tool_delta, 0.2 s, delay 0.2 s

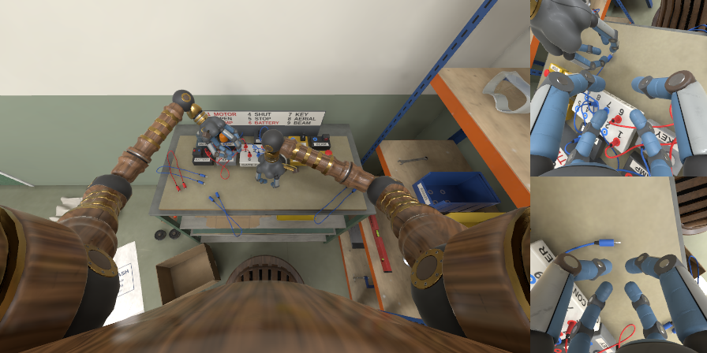R 28 810 449, 0 100 0, -92 0 -38, 34, tips 0 -27 179, 27 0 179, 0 27 179, -27 0 179. L -145 702 539, 63 71 -33, -47 0 -88, 58, tips 0 39 179, 39 0 179, 0 -39 179, -39 0 179. Base. Head 0 60. Camera 918, 0 87 50, 100 0 0

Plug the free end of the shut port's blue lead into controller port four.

R500500511500500498500t500500500i500500500m500500500r501501500 L501501500500500500499t500501500i500500500m500500500r499500500 B500500500 E501500
